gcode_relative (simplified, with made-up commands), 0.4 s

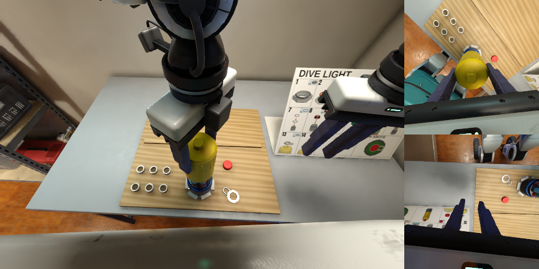R 301 -264 1025, 0 0 -100, 19 98 0, 34. L 300 0 1037, 0 0 -100, 78 -63 0, 75. Base. Head -2 55. Camera 142 -3 1324, 57 -2 -82, -4 -100 0

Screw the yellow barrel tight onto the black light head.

T2 G91 G1 X-0.1 Y0.1 Z-11.4 A0.0 B0.0 C0.0 S61.7
